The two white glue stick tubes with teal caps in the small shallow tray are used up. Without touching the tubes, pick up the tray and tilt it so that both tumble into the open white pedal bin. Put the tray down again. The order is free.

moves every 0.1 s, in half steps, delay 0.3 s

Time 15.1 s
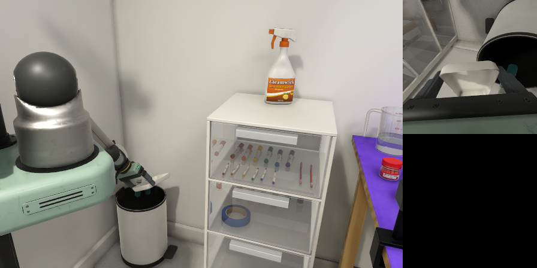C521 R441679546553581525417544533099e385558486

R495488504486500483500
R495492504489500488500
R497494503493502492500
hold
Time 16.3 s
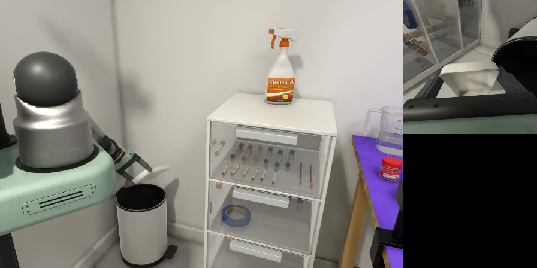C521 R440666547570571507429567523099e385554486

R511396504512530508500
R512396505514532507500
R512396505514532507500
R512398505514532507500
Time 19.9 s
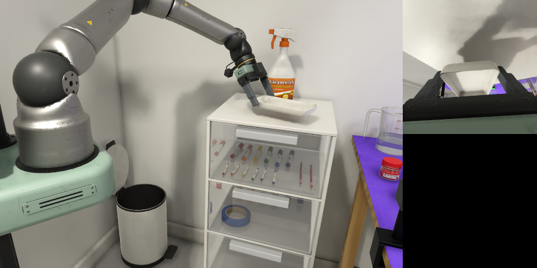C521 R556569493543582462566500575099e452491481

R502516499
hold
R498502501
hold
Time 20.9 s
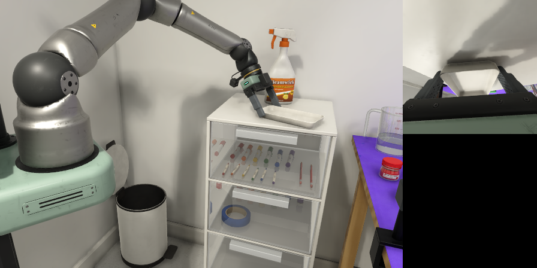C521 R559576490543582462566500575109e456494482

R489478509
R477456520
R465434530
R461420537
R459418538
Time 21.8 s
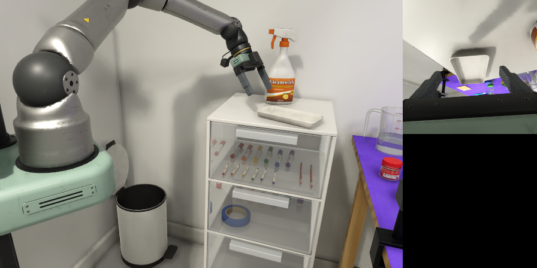C521 R550558499543582463566500575110e448486480

R498498501
hold
hold
hold
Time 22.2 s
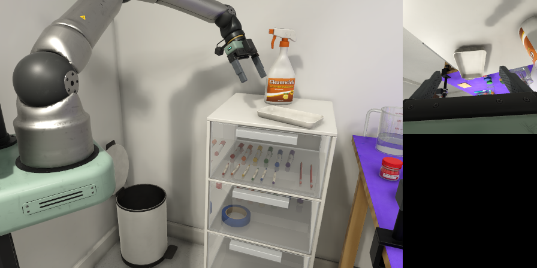C521 R546551502543582462566500575110e445483479

hold
hold
hold
hold
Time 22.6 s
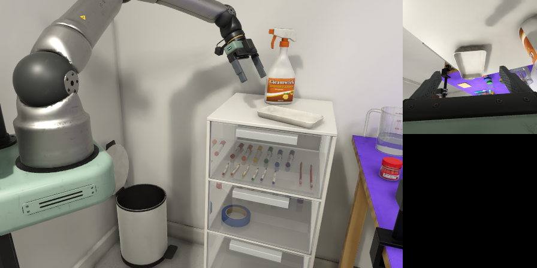C521 R546551502543582462566500575110e445483479

hold
hold
hold
hold
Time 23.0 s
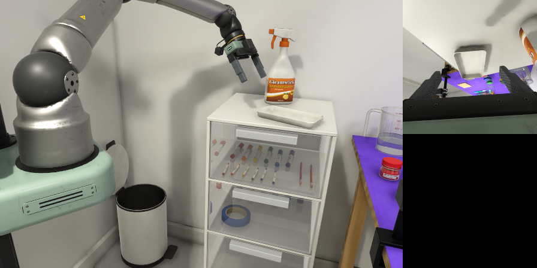C521 R546551502543582462566500575110e445483479

done
